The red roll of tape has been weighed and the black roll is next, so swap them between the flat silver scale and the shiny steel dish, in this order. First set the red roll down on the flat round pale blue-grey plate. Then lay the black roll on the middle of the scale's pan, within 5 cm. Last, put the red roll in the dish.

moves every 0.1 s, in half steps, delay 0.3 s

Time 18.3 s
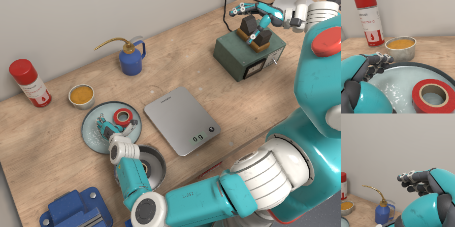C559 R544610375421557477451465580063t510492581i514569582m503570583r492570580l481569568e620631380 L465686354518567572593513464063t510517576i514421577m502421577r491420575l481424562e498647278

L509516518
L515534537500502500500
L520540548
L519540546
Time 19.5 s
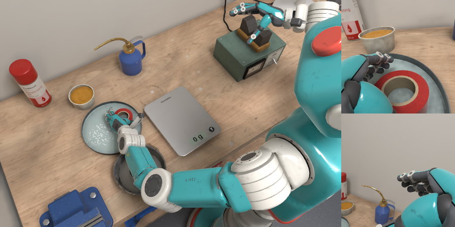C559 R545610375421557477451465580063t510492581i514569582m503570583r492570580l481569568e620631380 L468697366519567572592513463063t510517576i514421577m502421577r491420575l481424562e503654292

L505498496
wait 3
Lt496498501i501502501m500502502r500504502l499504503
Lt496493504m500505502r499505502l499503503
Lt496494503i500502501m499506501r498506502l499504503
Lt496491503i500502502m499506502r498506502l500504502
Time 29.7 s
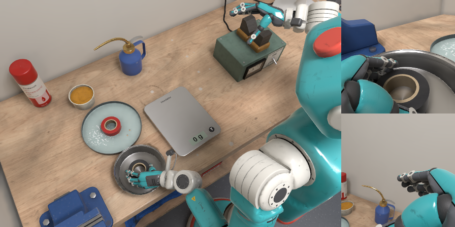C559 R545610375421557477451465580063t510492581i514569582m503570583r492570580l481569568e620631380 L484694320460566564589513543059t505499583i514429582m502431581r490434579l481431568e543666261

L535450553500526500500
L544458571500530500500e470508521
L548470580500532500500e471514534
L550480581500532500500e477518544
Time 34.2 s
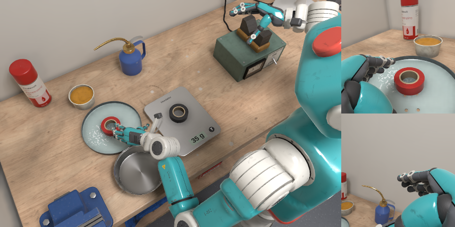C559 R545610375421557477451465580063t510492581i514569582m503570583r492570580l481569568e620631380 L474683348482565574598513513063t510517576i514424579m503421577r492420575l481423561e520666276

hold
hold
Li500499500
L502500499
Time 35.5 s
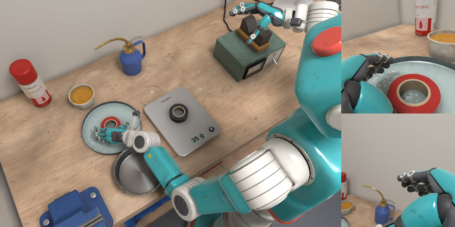C559 R545610375421557477451465580063t510492581i514569582m503570583r492570580l481569568e620631380 L460695356472564571596514525063t510517576i514421577m503421577r492420575l481423561e519667291

hold
hold
hold
hold
hold
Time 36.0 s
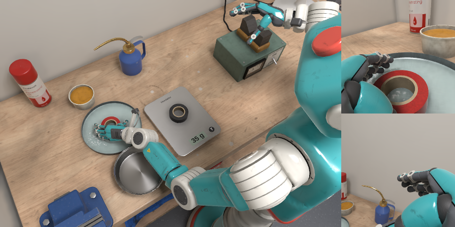C559 R545610375421557477451465580063t510492581i514569582m503570583r492570580l481569568e620631380 L459697359473564571596514524063t510517576i514421577m503421577r492420575l481423561e519666297

L502496495
hold
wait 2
L502498499t495499501i501502502m500502502r500502502l498503503
Lt496494503m500505502r499505502l499502502
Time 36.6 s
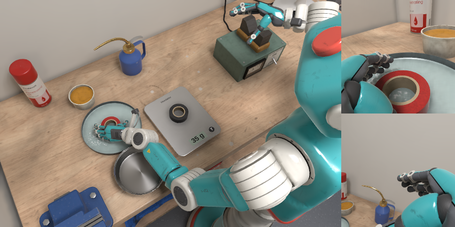C559 R545610375421557477451465580063t510492581i514569582m503570583r492570580l481569568e620631380 L459697358472564571596514524063t510517576i514421577m503421577r492420575l481423561e519666297

Lt496490504m499506501r499505502l499502502
Lt495491502i500502501m499506501r498506502l501502502
Lt497488503i500502501m499505501r499506502l501503502
Lt499488503r499506502l501503502
Li500502501m500503501r500506501
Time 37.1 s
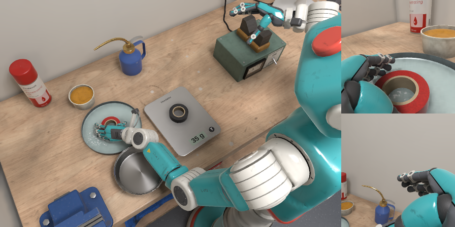C559 R545610375421557477451465580063t510492581i514569582m503570583r492570580l481569568e620631380 L459697358472564571596514524063t505510580i515423578m502426579r491425577l480425563e519666297

Lt501494501i500502501m500503501r500506501l500502501
Lt501496500i500502501m500503501r500506501
Lt501494501i500502501m500503501l501502501
Lt502491501i500502501m500503501r500506501
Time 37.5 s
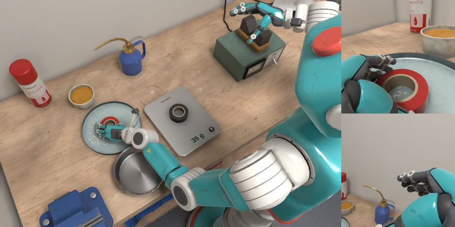C559 R545610375421557477451465580063t510492581i514569582m503570583r492570580l481569568e620631380 L459697358472564571596514524062t503499582i514425580m502430580r490432579l481429566e519666297

Li500502501m500503501l501502501
L503494497i500502501
L505478491500498500500t499492500i500502501r501505501e494498485
L511460480500496500500t498493500i500502501m501504501l501502501e496502469
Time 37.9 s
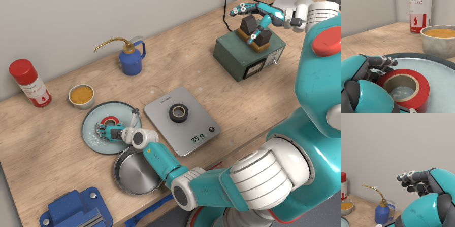C559 R545610375421557477451465580063t510492581i514569582m503570583r492570580l481569568e620631380 L459697358472564571596514524059t506499583i514428581m502431581r490434580l481431567e519666297

L529450460500492500500e507510449
L543446441500490500500
L551452429500490500500
L555462423500492500500
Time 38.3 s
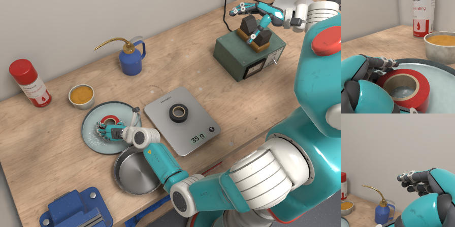C559 R545610375421557477451465580063t510492581i514569582m503570583r492570580l481569568e620631380 L460692356471564571595514527058t506498583i514430582m502431582r490434580l481433568e519667293

L556472421501492502500
L556478421501490502500e545494432
L556488421500488500500e551488434
L553498424500490500500e557486440
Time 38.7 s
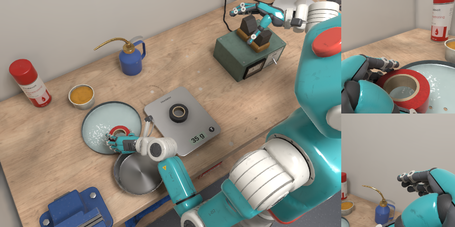C559 R545610375421557477451465580063t510492581i514569582m503570583r492570580l481569568e620631380 L471683340466565568593514533058t505499583i514431582m502431582r490434580l482434568e525669278

L543512441500492500500e554488458
L529520460500492500500e543492478
L516516481e523498493
hold
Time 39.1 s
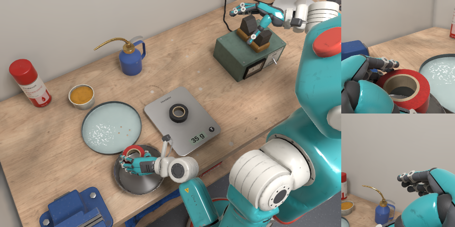C559 R545610375421557477451465580063t510492581i514569582m503570583r492570580l481569568e620631380 L482681324461565566590514540058t505499582i514431582m502431582r490434580l482434568e537667263

hold
L499500498
L501502497
L501518497
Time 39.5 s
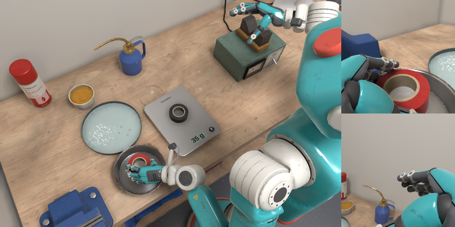C559 R545610375421557477451465580063t510492581i514569582m503570583r492570580l481569568e620632380 L485684321459565564589514543058t505499582i514431582m502431582r490434580l482434568e542666260

L500536496
L500542496
L501538497
L501528497
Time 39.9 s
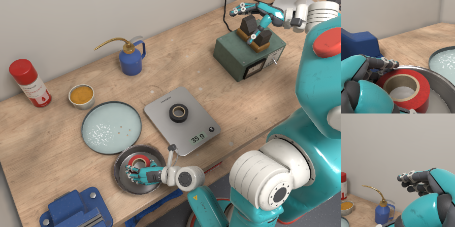C559 R545610375421557477451465580063t510492581i514569582m503570583r492570580l481569568e620631380 L485687320459565564589514543058t505499582i514431582m502431582r490434580l482434568e543666260

L501516497
L501506497500498500500
hold
hold
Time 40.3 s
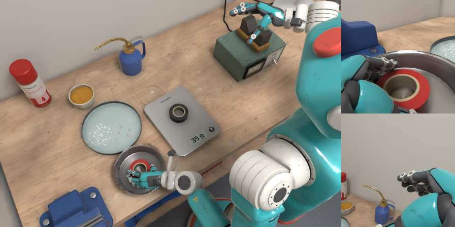C559 R545610375421557477451465580063t510492581i514569582m503570583r492570580l481569568e620631380 L485694320459565564589514543058t505499582i514431582m502431582r490434580l482434568e545667262

hold
hold
L499502498
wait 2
L499498498t499494500m500503500r500504501l500501501
L499496498t500498500m500501500r500501500
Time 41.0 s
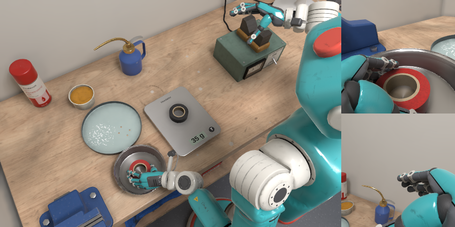C559 R545610375421557477451465580063t510492581i514569582m503570583r492570580l481569568e620631380 L485694320458565564589514543058t505499583i514431582m503431582r490434580l482434568e546667262

Lt500501500i500499499m500499500r500499500l500499499
Lt500503500i500496498m500496500r500496500l500496497
Lt500505500i500494497m500495499r500495500l500495497
L502498499t501512496i500488493m500490495r501489495l500490494
Lt501513495i500491495r501491495l500492494
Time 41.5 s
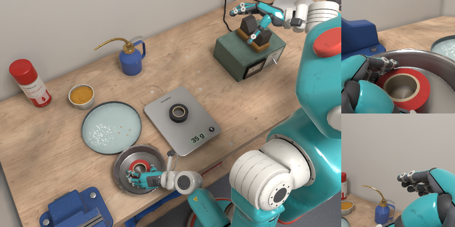C559 R545610375421557477451465580063t510492581i514569582m503570583r492570580l481569568e620632380 L484694320459565564589514543059t505500582i514431582m503431582r490433580l482434569e546667262

Lt502510495i500494496m500495497r501493496l500496497
L501486497t501506497i500498497l500499499e488496492
L498460496t503503498i500498498
L489434494l500499499
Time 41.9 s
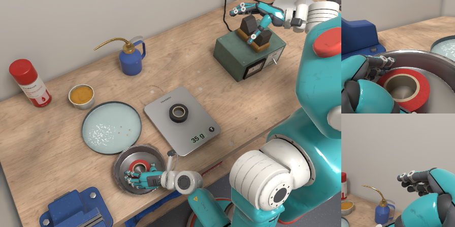C559 R545610375421557477451465580063t510492581i514569582m503570583r492570580l481569568e620631380 L485694320459565564589514543063t506511579i514424579m503422578r491423577l481425563e546667262

L481416491
L474410489e450484484
L469410489e441482488
L469422489e445482492
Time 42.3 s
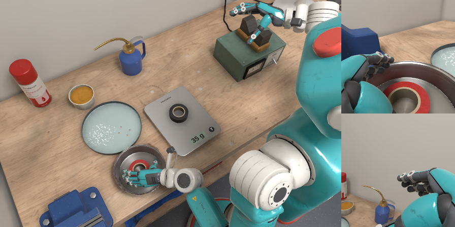C559 R545610375421557477451465580063t510492581i514569582m503570583r492570580l481569568e620631380 L483686320458565564589514544063t509516577i514422577m503421577r491420575l481424562e542666260

L474440489
L482462492
L494482496
hold
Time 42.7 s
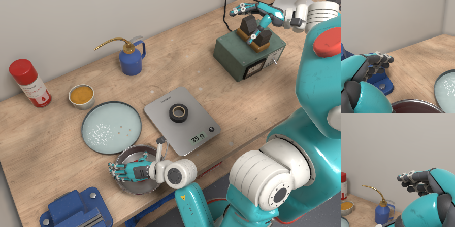C559 R545610375421557477451465580063t510492581i514569582m503570583r492570580l481569568e620631380 L477668318459565564589514543063t510516576i514421577m503421577r492420575l481423561e531662257

hold
hold
hold
hold
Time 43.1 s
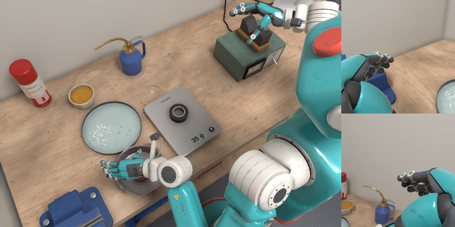C559 R545610375421557477451465580063t510492581i514569582m503570583r492570580l481569568e620631380 L475663317459565564589514543063t510516576i514421577m503421577r492420575l481423561e528661257

hold
hold
hold
hold
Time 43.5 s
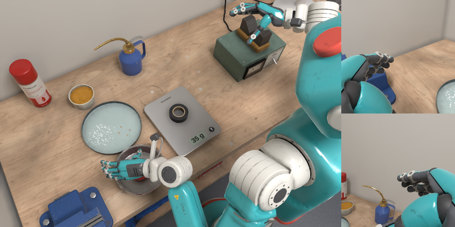C559 R545610375421557477451465580063t510492581i514569582m503570583r492570580l481569568e620631380 L475663317459565564589514543063t510516576i514421577m503421577r492420575l481423561e528661257

hold
hold
hold
hold
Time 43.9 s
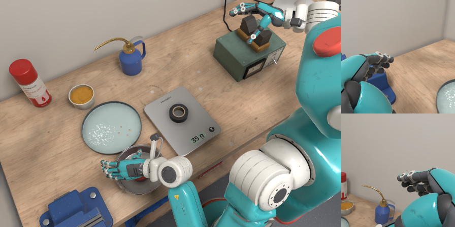C559 R545610375421557477451465580063t510492581i514569582m503570583r492570580l481569568e620631380 L475663317459565564589514543063t510516576i514421577m503421577r492420575l481423561e528661257

done
